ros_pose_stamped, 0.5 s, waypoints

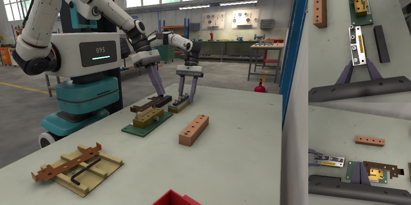R 427 34 917, 43 0 -90, 0 -100 0, 1. L 433 260 822, 1 -34 -94, -100 -2 0, 48. Base. Camera 819 -623 1137, -52 79 -33, 84 54 -3
right_pose: {position: {x: 0.4267, y: 0.0335, z: 0.9171}, orientation: {x: 0.975, y: 0.000, z: 0.221, w: 0.000}}
right_gripper: {position: 0.0012}
left_pose: {position: {x: 0.4332, y: 0.2596, z: 0.8215}, orientation: {x: 0.704, y: -0.688, z: 0.124, w: 0.121}}
left_gripper: {position: 0.0479}
base: {forward: 0.0000, left: 0.0000, turn_left: 0.000}

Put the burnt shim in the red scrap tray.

right_pose: {position: {x: 0.4947, y: -0.0692, z: 0.9154}, orientation: {x: 0.975, y: -0.028, z: 0.220, w: 0.008}}
right_gripper: {position: 0.0002}
left_pose: {position: {x: 0.4326, y: 0.2592, z: 0.8228}, orientation: {x: 0.703, y: -0.689, z: 0.123, w: 0.122}}
left_gripper: {position: 0.0378}
base: {forward: -0.0001, left: 0.0001, turn_left: 0.000}
